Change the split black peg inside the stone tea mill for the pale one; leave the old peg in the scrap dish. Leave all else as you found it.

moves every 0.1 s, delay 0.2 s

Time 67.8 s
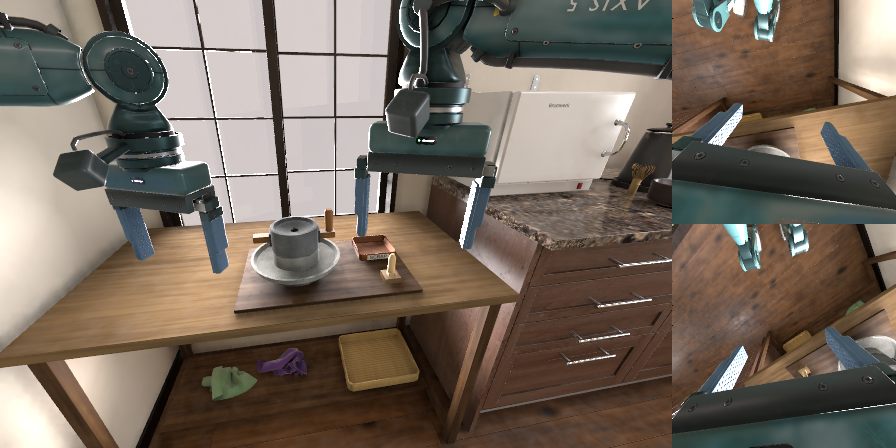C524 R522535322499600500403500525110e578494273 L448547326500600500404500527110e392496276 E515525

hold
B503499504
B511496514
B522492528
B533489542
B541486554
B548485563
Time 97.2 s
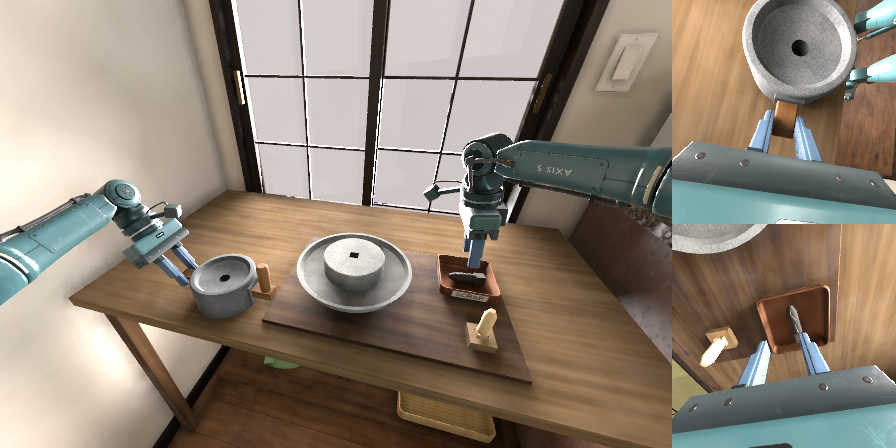C531 R569585358509600499523499597043e596523291 L418603362551585487474501403028e388558294 E507532

R494495478504500517500
R494495478503500517500
R494495477503500517500
R495495477503500517500
R495496476503500517500
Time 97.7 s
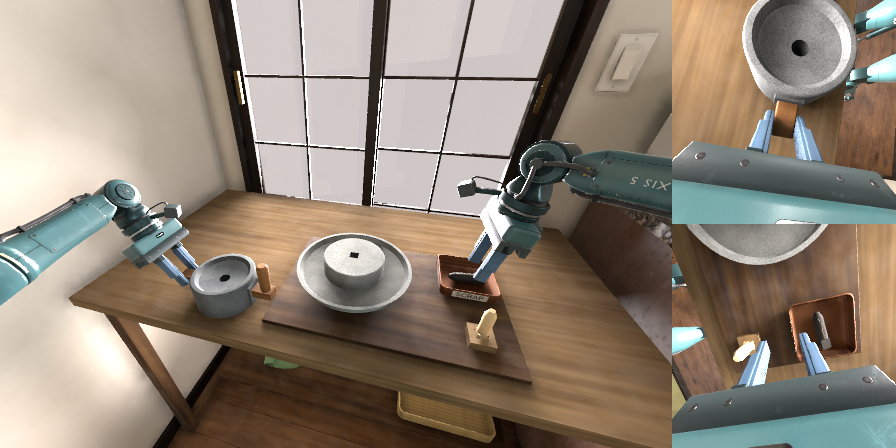C531 R565583346478597506523499597043e614526277 L418603362551585487474501403028e388558294 E507532

R494498475504500517500
R494499475504500515500
R496501477503500513500
R497502483501500510500
R498502489501500506500
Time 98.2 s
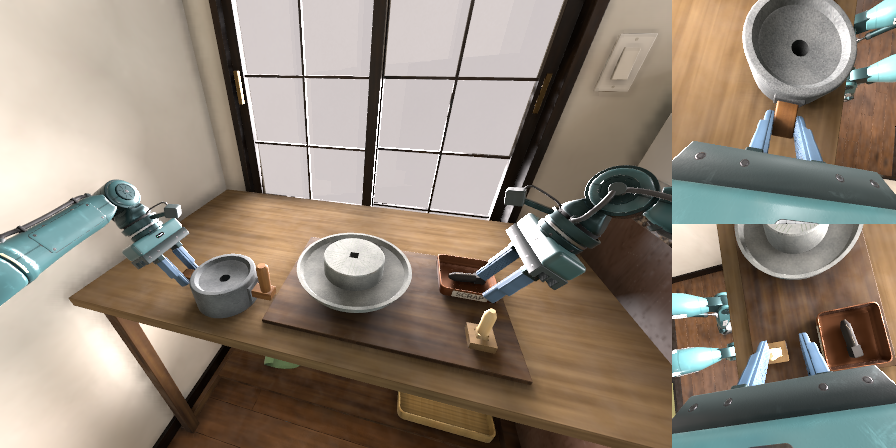C531 R563581333449585513523499597043e626533260 L418603362551585487474501403028e388558294 E507532

hold
hold
R500500500
hold
R500500500500499500492
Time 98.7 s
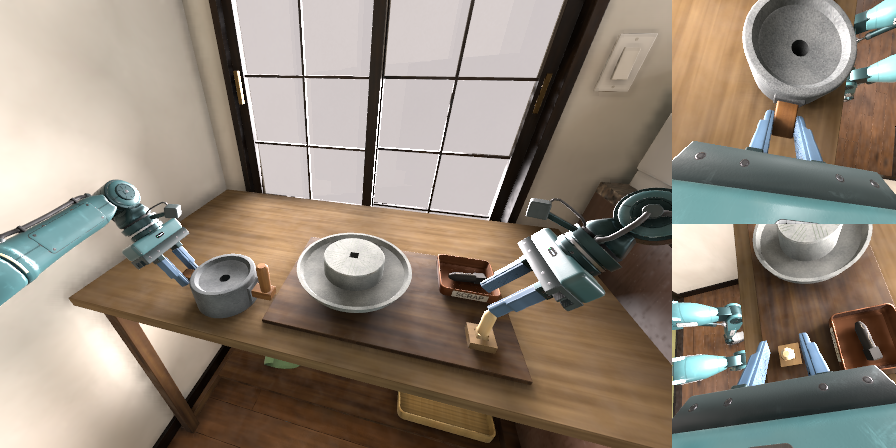C531 R562581328441579515524499597043e629536253 L418603362551585487474501403028e388558294 E507532

R501503500
R501507499
R502512499500501501500
R502517499
R502520499e500503500
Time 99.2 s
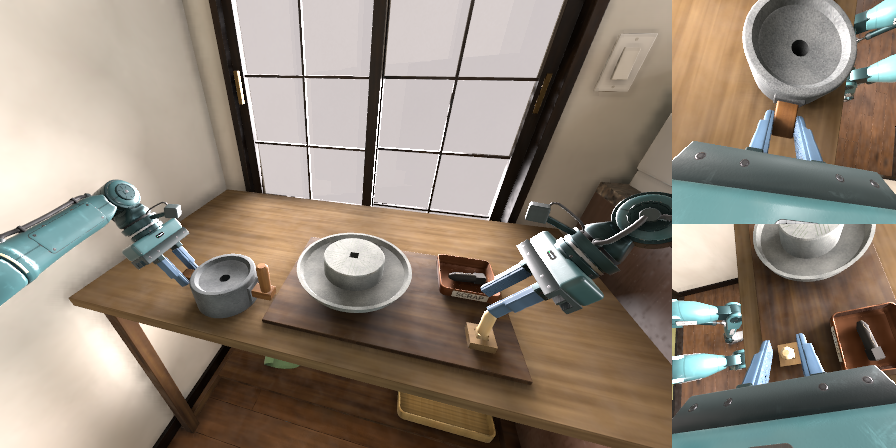C531 R562583328441579514523499597035e629537253 L418603362551585487474501403028e388558294 E507532

R501520499e500501500
R500517499
R500513499
R500509499
R500505500
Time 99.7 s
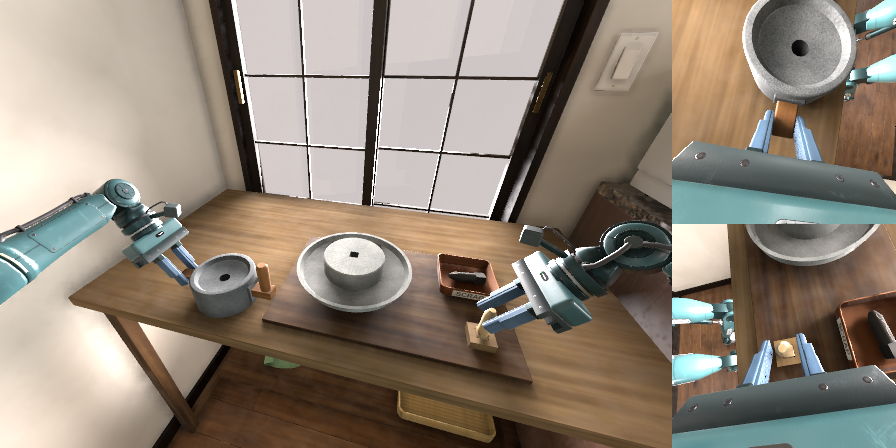C531 R563593327440579515523500597035e630538253 L418603362551585487474501403028e388558294 E507532

hold
hold
R500500500500500500466
hold
hold
hold
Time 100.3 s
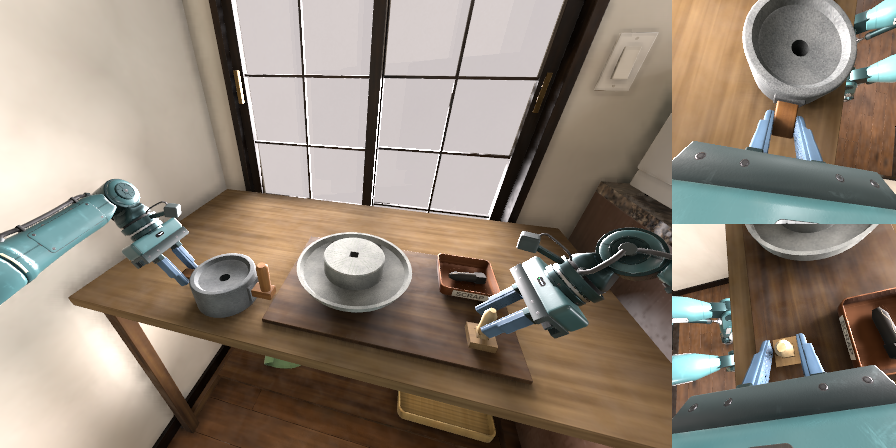C531 R563595327440579515523500597034e629539253 L418603362551585487474501403028e388558294 E507532

hold
hold
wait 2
R500497500
R500493500
R500488500
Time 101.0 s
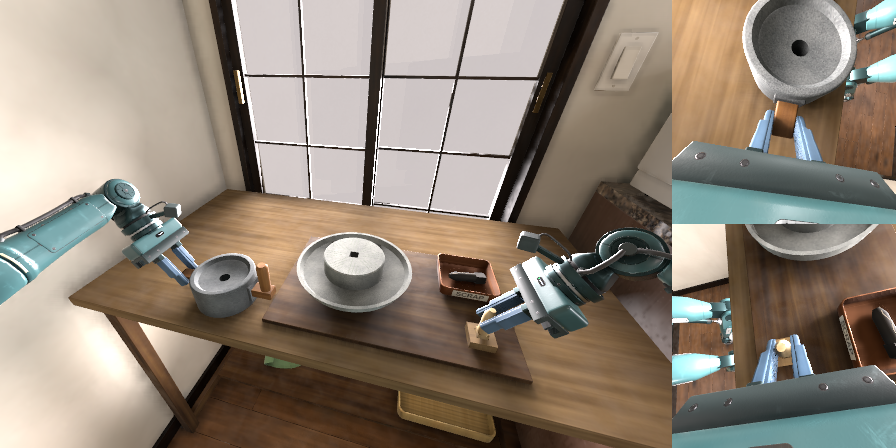C531 R563595327440579515523500597019e629539253 L418603362551585487474501403028e388558294 E507532

R499483501
R494480504
R487479509
R478480514
R471481519
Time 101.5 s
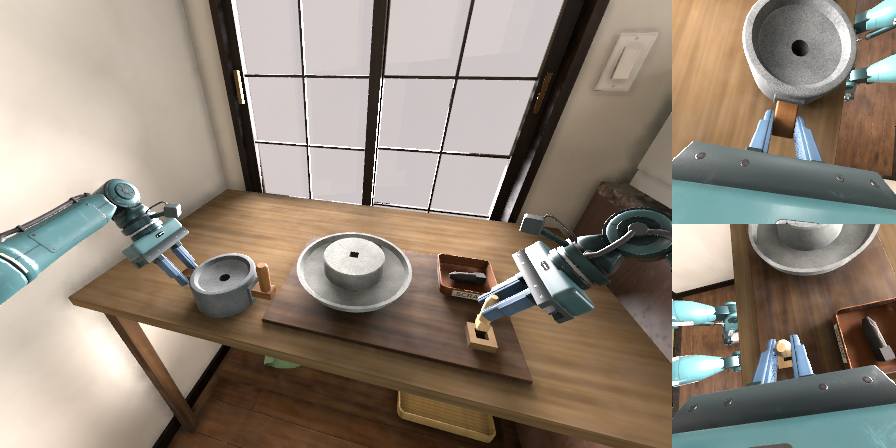C531 R561586328440579515523500597019e629537254 L418603362551585487474501403028e388558294 E507532

R465482524
R463483526
R461484526e475487535
R461484526e473487533
R462485525e471488531
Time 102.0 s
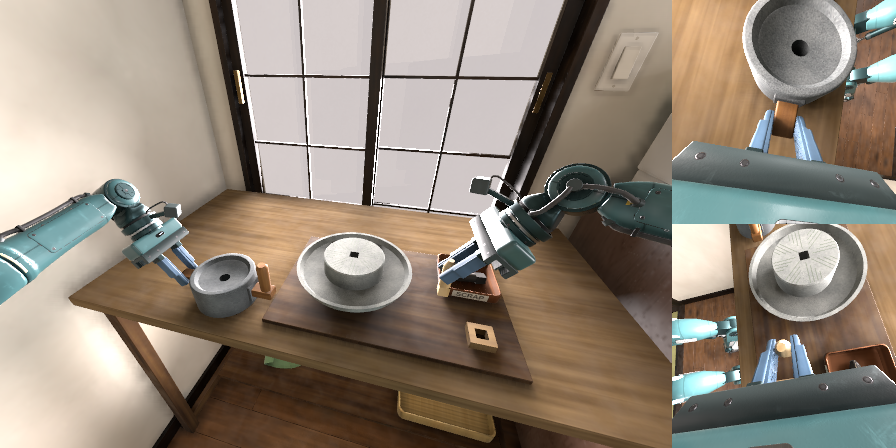C531 R544577340441579514523500597019e621533269 L418603362551585487474501403028e388558294 E507532

R462487525
R461491526
R460496527
R462501526
R465505523
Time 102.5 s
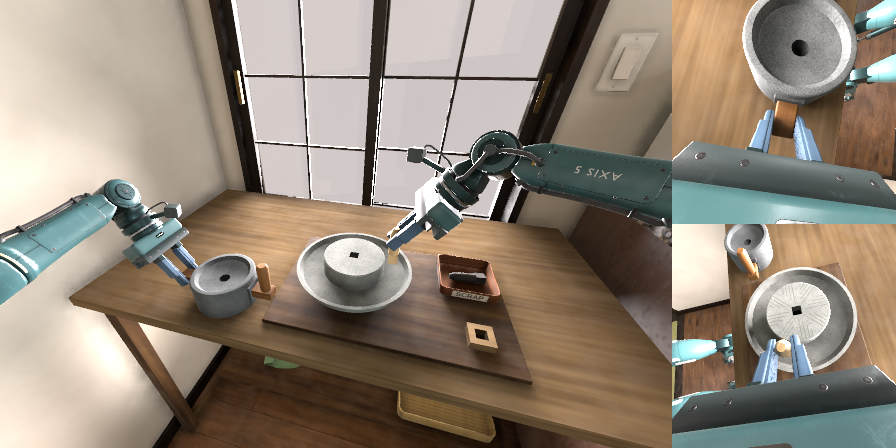C531 R522570354441579514523500597019e604527287 L418603362551585487474501403028e388558294 E507532

R472506519501500500500
R480506514
R490505507
R496504503
hold
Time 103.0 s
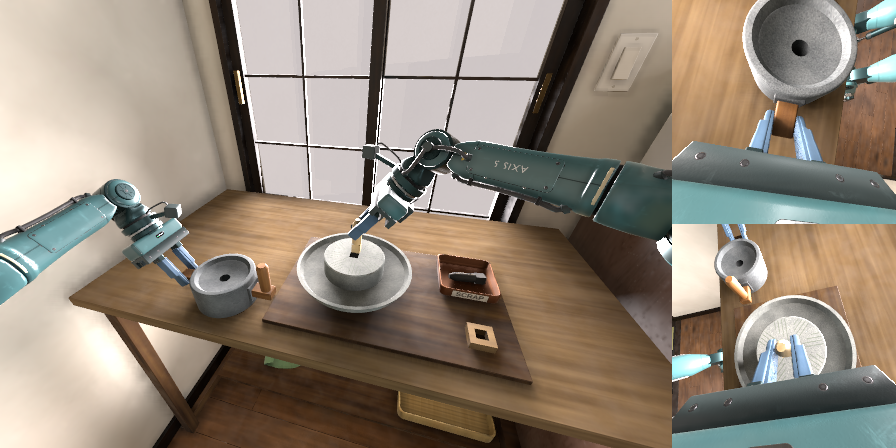C531 R507573364441579514523500597019e587529297 L418603362550585487474501403028e388558294 E507532

hold
hold
R500501499
R501503499
R501505500
R501506500
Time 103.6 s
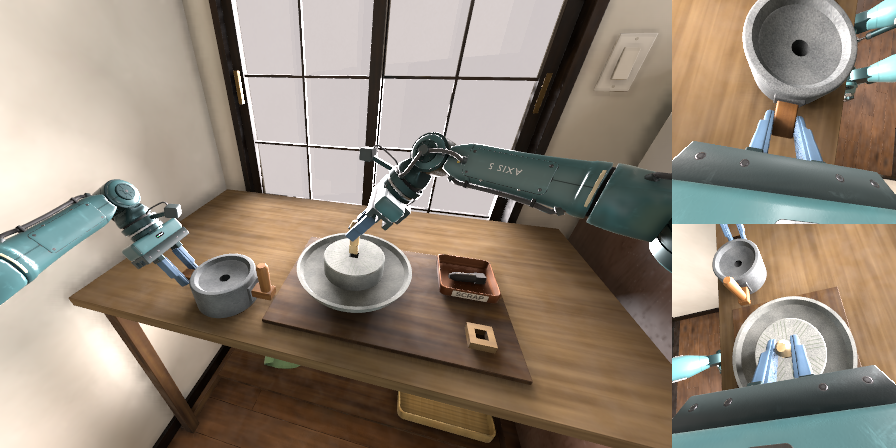C531 R506574365441579514523500597019e586530298 L418603362550585487474501403028e388558294 E507532

R500506500
R500506500
R500505500
R500505500
R500506500
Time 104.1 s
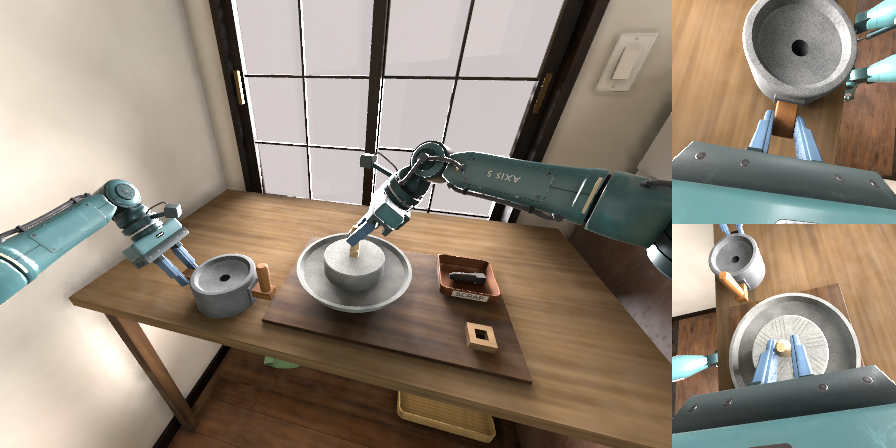C531 R507577365441579514523500597019e586532298 L418603362550585487474501403028e388558294 E507532

R500506500
R500506500
R500505500
R500505500
R500505500
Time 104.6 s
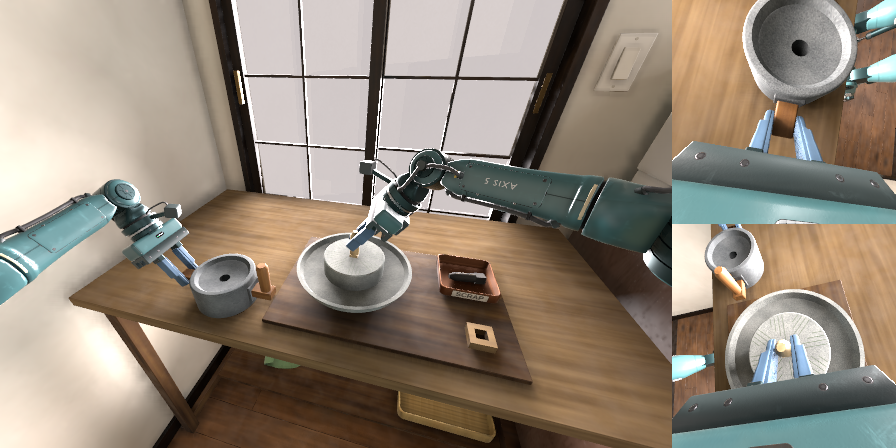C531 R507580365441579514523500597019e586533298 L418603362550585487474501403028e388558294 E507532

hold
R500502500
hold
hold
R500500500
hold
hold
hold
R500500500500500500526
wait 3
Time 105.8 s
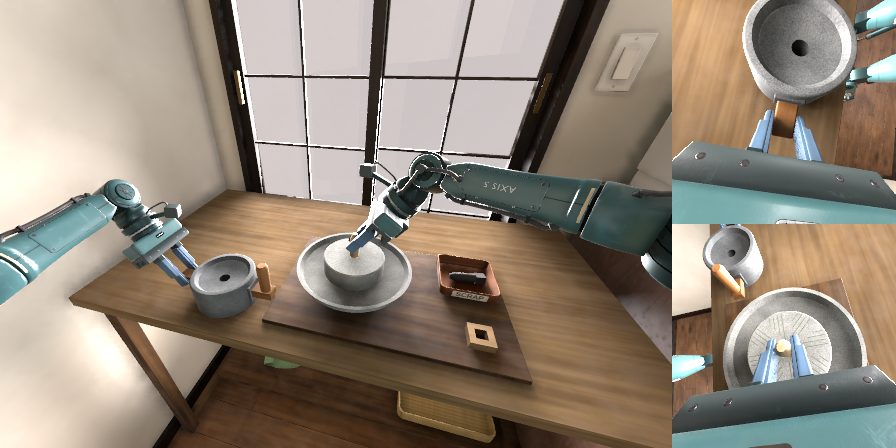C531 R507581365440579514523500597023e586534298 L418603362550585487474501403028e388558294 E507532

hold
hold
R500499500
R500496500
R500489500
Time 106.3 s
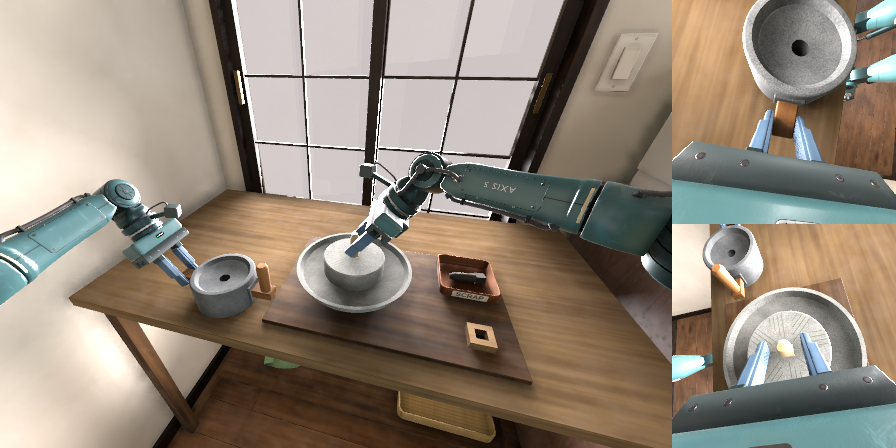C531 R507581365440579514523500597045e586534298 L418603362550585487474501403028e388558294 E507532

R499480500
R498473499
R494472497500500499500
R487475495500501498512
R476483490500501498500
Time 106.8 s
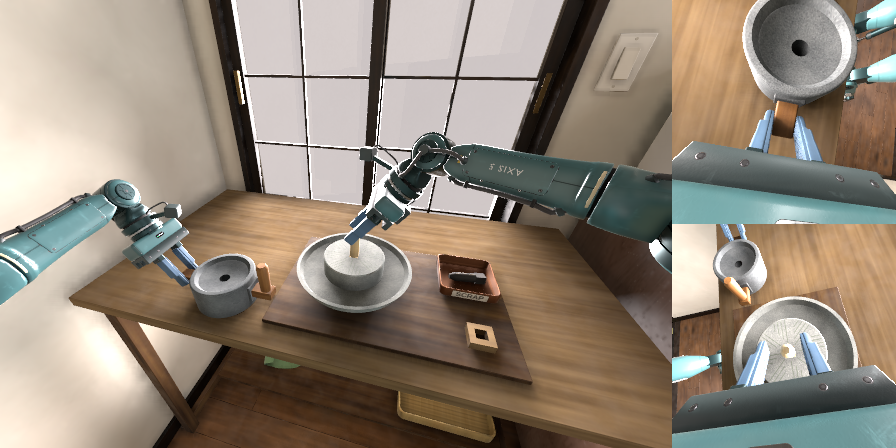C531 R506570364441579515523499597045e585529298 L418603362550585487474501403028e388558294 E507532

R467493486499500497500
R461500483499500497500
R458506482500501497500
R459512482500501497500
R463519484500500497500e474496504
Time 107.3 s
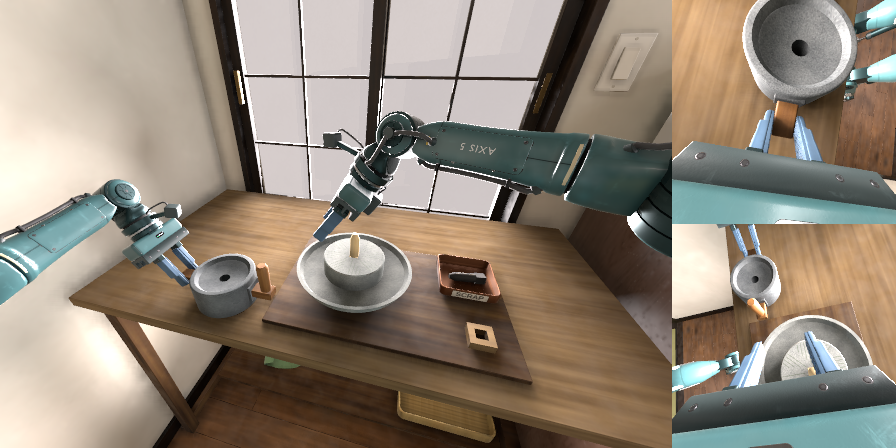C531 R490567358445582514524499597057e578523299 L418603362550585487474501403028e388558294 E507532

R469527486500500498500
R475533489500501499500
R481535491500500499500
R485530493500500499500
R490521496
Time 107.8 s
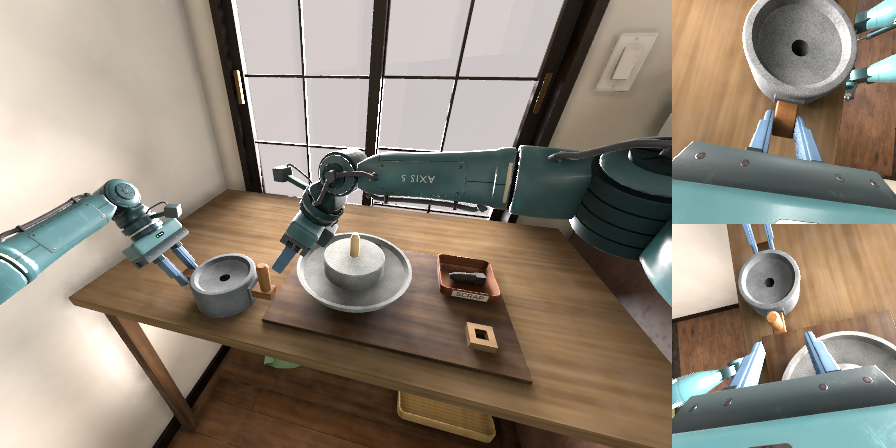C531 R473580350449584515525498597057e565523302 L418603362550585487474501403028e388558294 E507532

R495512497
R498505499
hold
hold
hold
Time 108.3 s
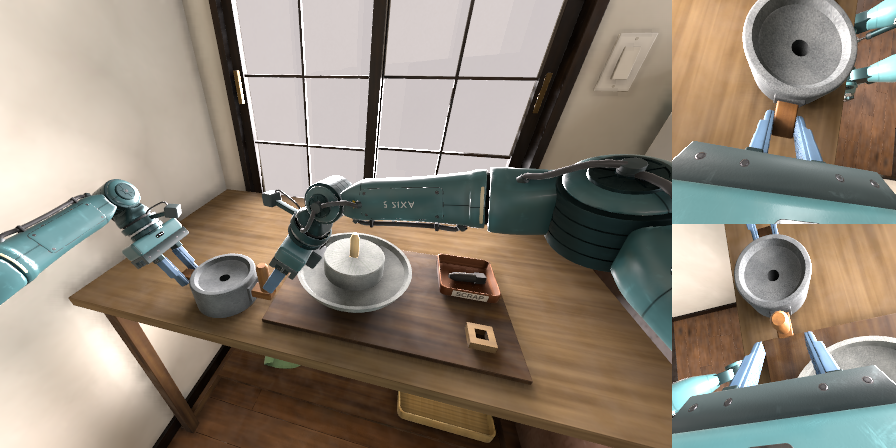C531 R469588349449585515525498597057e561527303 L418603362550585487474501403028e388558294 E507532

R499503500500500500488
R497507501
R493513502
R490518504500499500500
R488522504
R488522504
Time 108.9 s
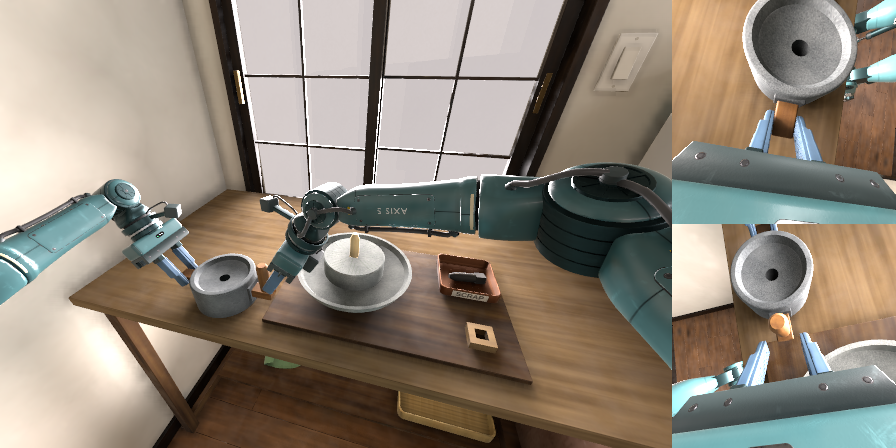C531 R467592349449585515525498597045e559529304 L418603362550585487474501403028e388558294 E507532

R489518503500500500500
R492514502
R495509502
R497505501
hold
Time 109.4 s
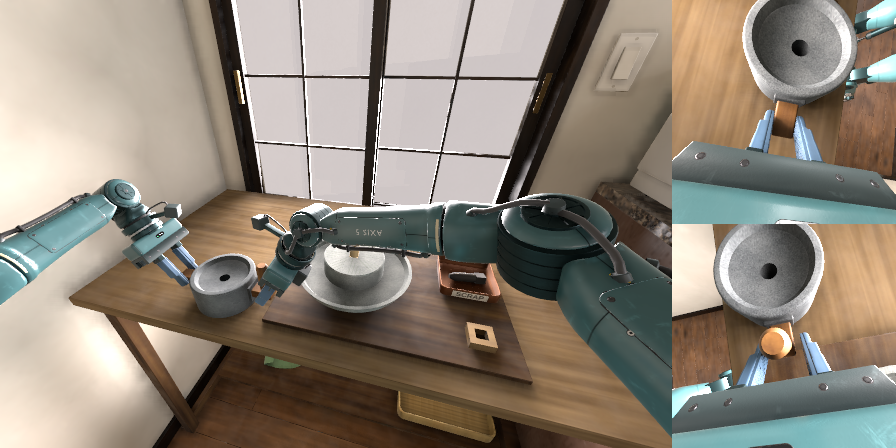C531 R462602351449585514524499597045e552537304 L418603362550585487474501403028e388558294 E507532

R500501500
R500500500500500500460
R500500500500500500460
R500500500500500500460
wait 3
R500500500500500500460
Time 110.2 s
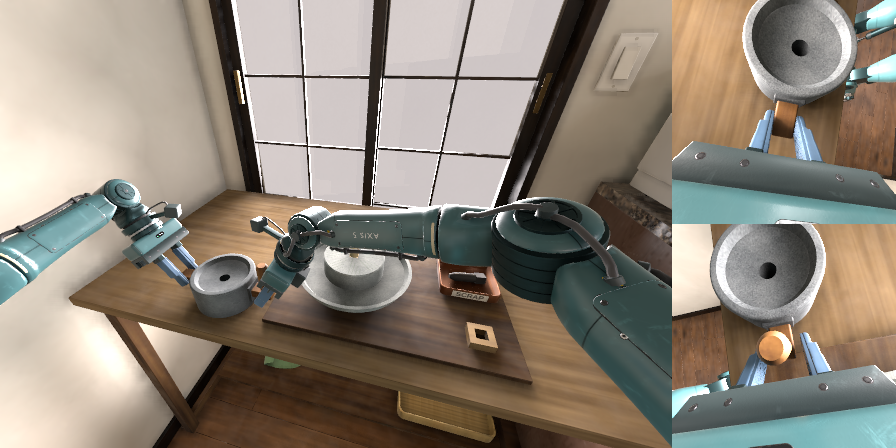C531 R461603351449585514524498597045e551538304 L418603362550585487474501403028e388558294 E507532

R500500500500500500467
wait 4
R500497500 L500498499
R500493500 L500494499
R500483500 L500485499
R500472500 L500473499
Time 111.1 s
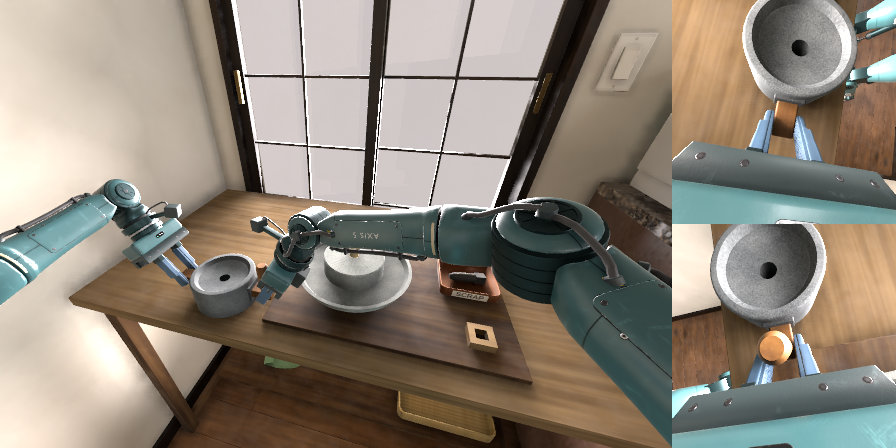C531 R461603351449585514525499597028e551538304 L418603362550585487474501403028e388558294 E507532

R500461501 L500461500
R502453500 L501457500
R505452500 L505456500
R509454501 L509457500
R518460502e517480497 L517462501
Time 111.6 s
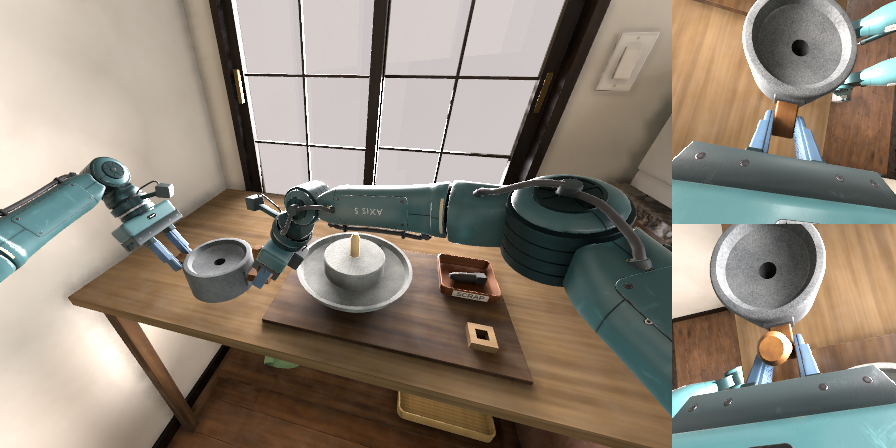C531 R461590351450586514525499597028e552531303 L418590362551585487474501403028e388554294 E507532

R526465503e524482496 L526467502
R534470503e531485495 L534471503
R538472504e533488494 L539474503
R541474504e533489493 L541475503
R541475504 L541476504
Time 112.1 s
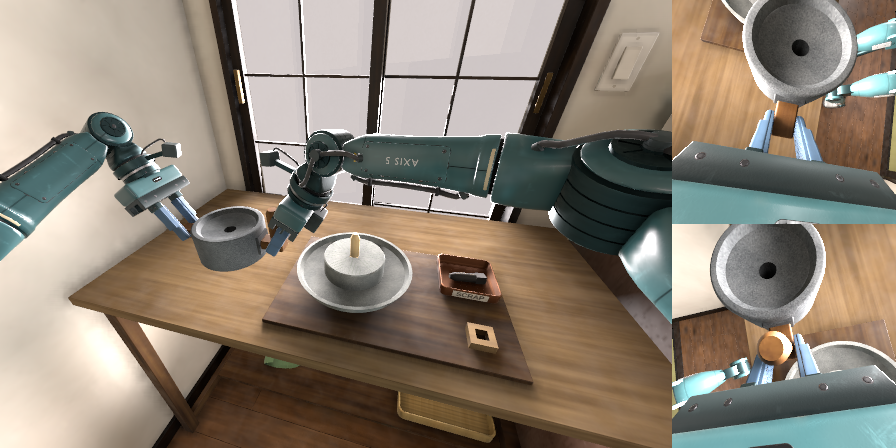C531 R474570352450585514524499597028e565520301 L431571364551585487475501403028e393548301 E507532

R541479504 L542480504
R541484503 L542485503e520492514
R542490503 L543491504e521492514
R543493504 L544494504
R543496504500500501500 L545497504
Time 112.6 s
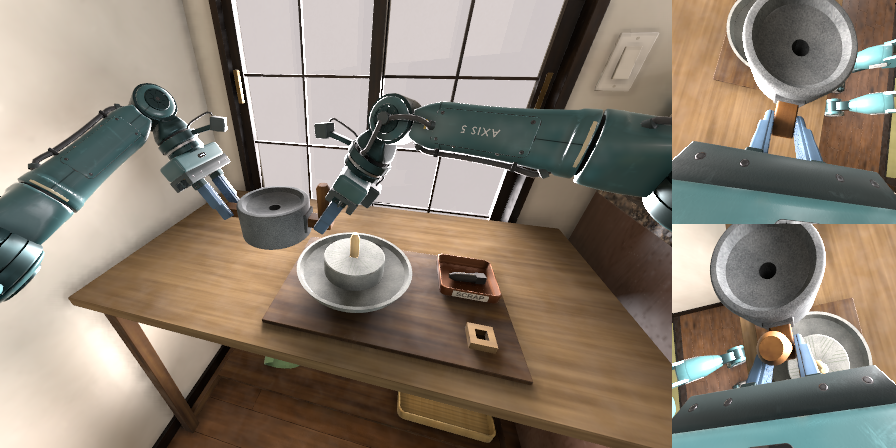C531 R494562355450585514524499597028e579518297 L451562366550585487474501403028e402545307 E507532

R543498503 L544498504
R542499503 L543500503
R540499503e523505489 L541500503
R533500502e517502491 L534501503
R524500501501501500500 L526501502
